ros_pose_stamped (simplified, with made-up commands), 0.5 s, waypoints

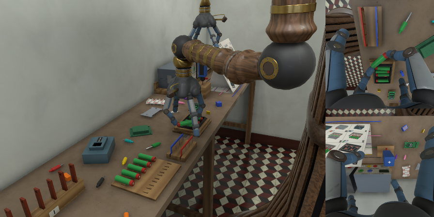R 517 -542 281, 0 0 -100, 71 71 0, 121, tips 0 -70 179, 146 0 158, 0 70 179, -146 0 158. L 402 6 89, 0 1 -100, 71 70 0, 59, tips 0 39 179, 116 0 177, 0 -40 178, -115 0 177. Base. Camera 34 820 513, 46 -80 -39, -88 -47 -5
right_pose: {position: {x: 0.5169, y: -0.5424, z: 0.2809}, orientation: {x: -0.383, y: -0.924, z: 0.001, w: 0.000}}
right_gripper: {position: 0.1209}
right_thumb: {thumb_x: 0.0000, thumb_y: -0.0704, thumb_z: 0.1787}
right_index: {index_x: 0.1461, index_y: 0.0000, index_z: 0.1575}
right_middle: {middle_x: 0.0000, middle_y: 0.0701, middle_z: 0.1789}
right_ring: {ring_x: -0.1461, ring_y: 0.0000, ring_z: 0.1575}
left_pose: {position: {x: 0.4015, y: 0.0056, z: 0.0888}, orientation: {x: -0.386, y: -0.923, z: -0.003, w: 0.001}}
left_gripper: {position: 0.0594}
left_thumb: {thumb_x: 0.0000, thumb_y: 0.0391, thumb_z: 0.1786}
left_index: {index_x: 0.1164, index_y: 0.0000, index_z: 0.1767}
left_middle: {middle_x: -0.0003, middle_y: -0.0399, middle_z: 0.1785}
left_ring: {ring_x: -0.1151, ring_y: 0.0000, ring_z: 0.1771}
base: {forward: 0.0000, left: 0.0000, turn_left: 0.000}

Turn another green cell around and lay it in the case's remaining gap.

right_pose: {position: {x: 0.5171, y: -0.5426, z: 0.2806}, orientation: {x: -0.383, y: -0.924, z: 0.001, w: 0.000}}
right_gripper: {position: 0.1208}
right_thumb: {thumb_x: 0.0000, thumb_y: -0.0701, thumb_z: 0.1787}
right_index: {index_x: 0.1461, index_y: 0.0000, index_z: 0.1576}
right_middle: {middle_x: 0.0000, middle_y: 0.0706, middle_z: 0.1789}
right_ring: {ring_x: -0.1461, ring_y: 0.0000, ring_z: 0.1576}
left_pose: {position: {x: 0.4123, y: -0.1002, z: 0.0797}, orientation: {x: -0.655, y: -0.755, z: -0.003, w: 0.001}}
left_gripper: {position: 0.0447}
left_thumb: {thumb_x: 0.0000, thumb_y: 0.0318, thumb_z: 0.1761}
left_index: {index_x: 0.1165, index_y: 0.0000, index_z: 0.1767}
left_middle: {middle_x: -0.0002, middle_y: -0.0282, middle_z: 0.1742}
left_ring: {ring_x: -0.1152, ring_y: 0.0000, ring_z: 0.1770}
base: {forward: 0.0001, left: -0.0001, turn_left: 0.000}
